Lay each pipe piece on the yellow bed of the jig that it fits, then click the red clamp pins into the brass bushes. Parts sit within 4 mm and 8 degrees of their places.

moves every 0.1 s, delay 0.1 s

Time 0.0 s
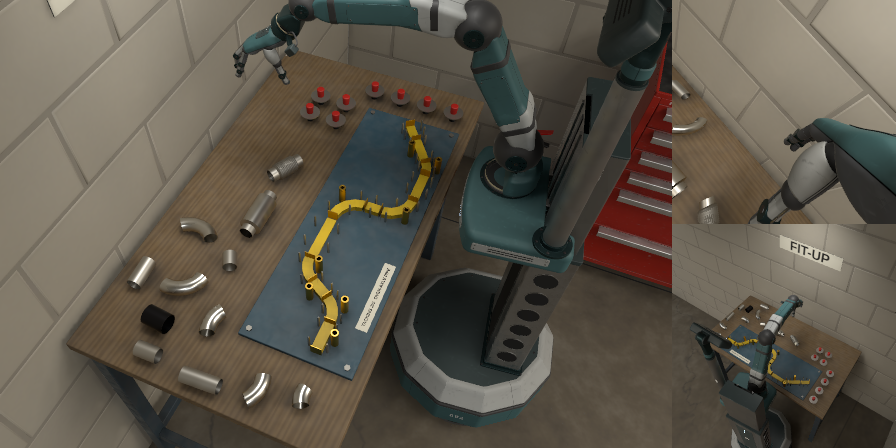C553 R457740542500600499404500527096t515488623i521606624m504606625e571686514

hold
Rm500498500
Ri498500500m500481499
Ri496500500m500456485
Ri495500500m501444462
Rm502458456
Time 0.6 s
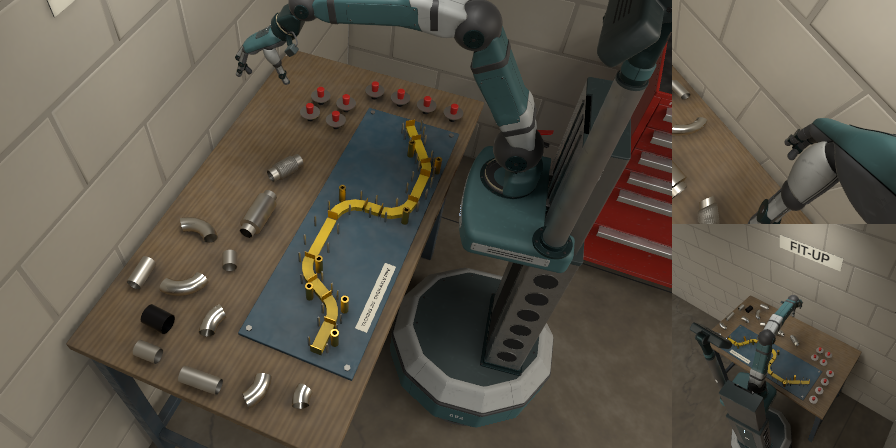C553 R457740542500600499404500527081t515488623i518606624m504562610e571686514

Ri498500500m502481468
hold
Rm501498493
Rm500500495
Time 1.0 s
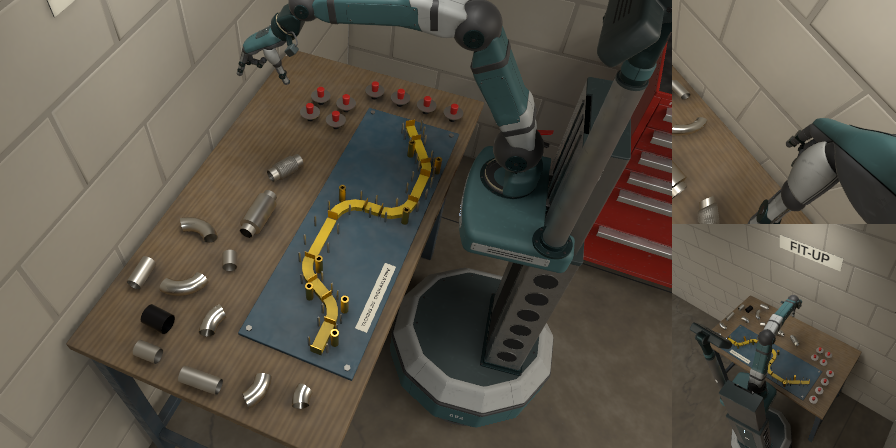C553 R457740542500600499404500527072t515488623i516605624m506543578e571686514

hold
hold
Re500496500
hold
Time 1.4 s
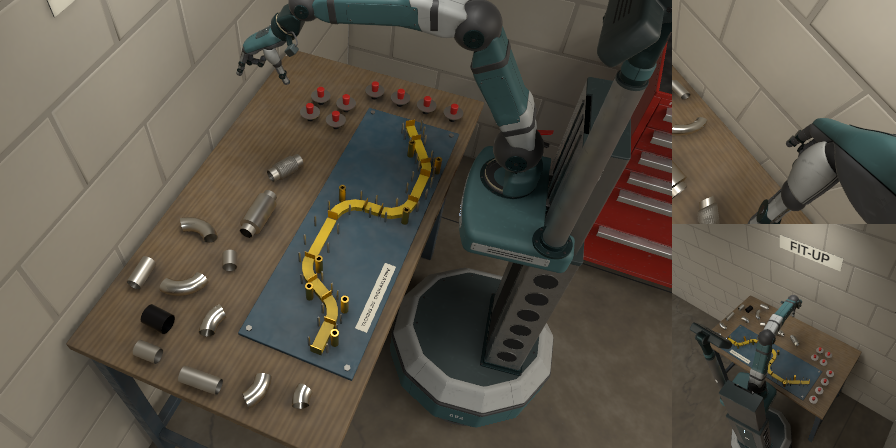C553 R457740542500600499404500527072t515488623i516605624m506544574e571686514

R500501500e500491500
Re499490500
Re499487500
Re499488500
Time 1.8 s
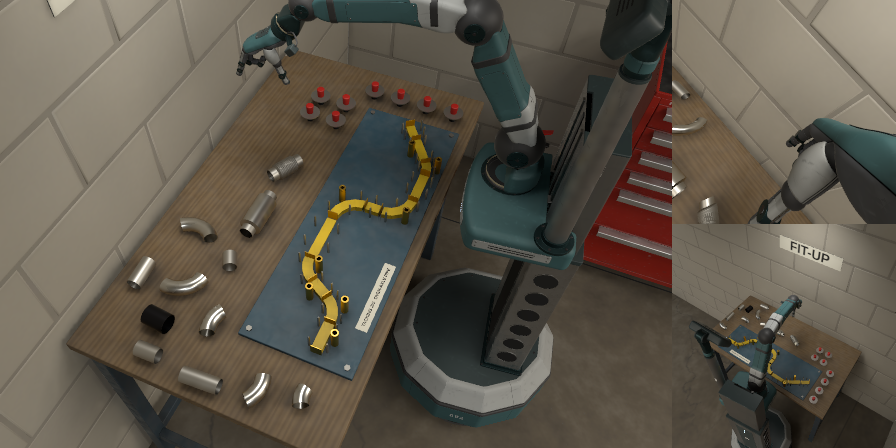C553 R457740542500600499404500527072t515488623i516605624m506544574e571681514

Re499486500
Re498485501
Re498483501
Re497482501
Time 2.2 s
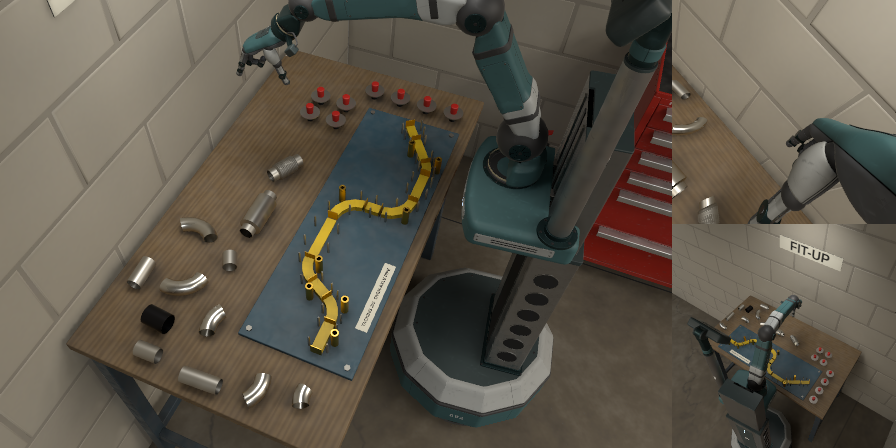C553 R457740542500600499404500527072t515488623i516605624m506544574e570677514

Re497481501
Re496481501
Re496481501
Re496481501
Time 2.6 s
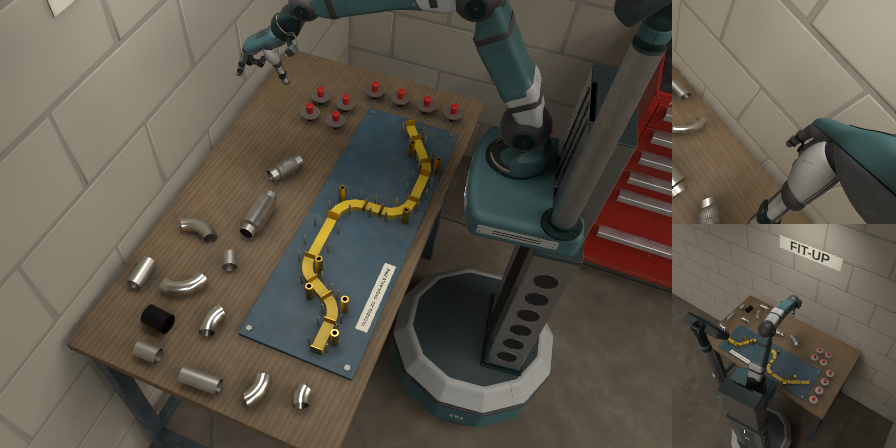C553 R457740542500600499404500527072t515488623i516605624m506544574e568667515

Re495481501
Re495481502
Re494481502
Re494481502
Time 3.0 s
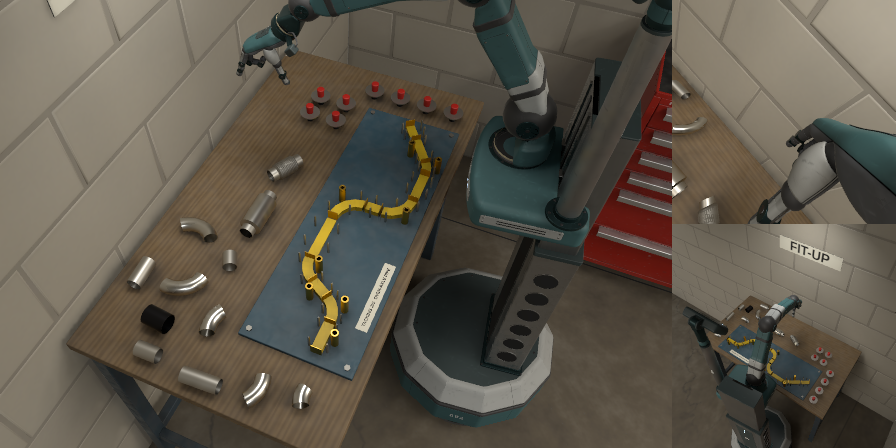C553 R457740542500600499404500527072t515488623i516605624m506544574e567661515

Re493482502
Re493483502
Re493483502
Re493483502
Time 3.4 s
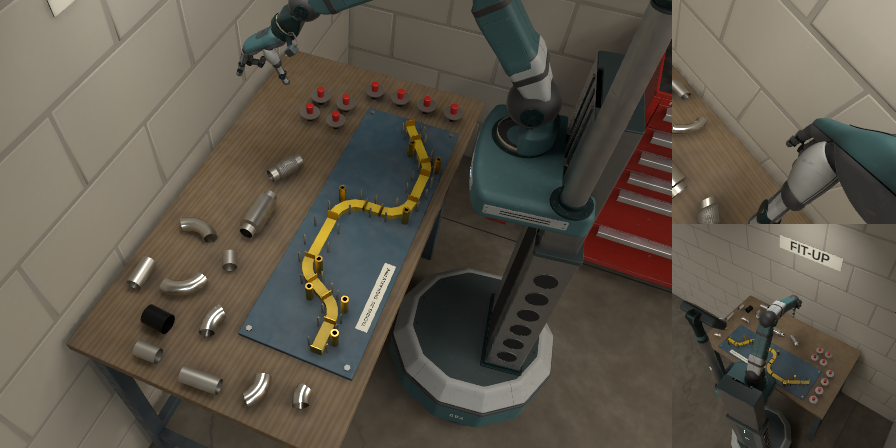C553 R457740542500600499404500527072t515488623i516605624m506544574e563652516

Re492483502
Re492483502
Re492484502
Re492485502
